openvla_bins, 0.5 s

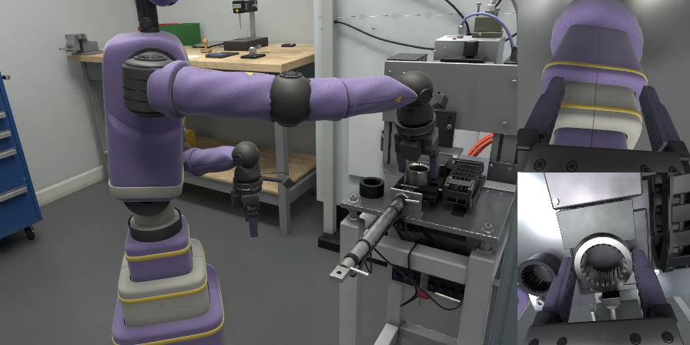R 310 -8 861, 26 75 61, 80 19 -57, 50. L -18 125 1075, 6 92 39, 18 37 -91, 68. Camera 1210, -6 -92 -38

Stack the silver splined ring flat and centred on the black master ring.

118 101 120 128 130 130 139 128 128 128 128 128 128 255
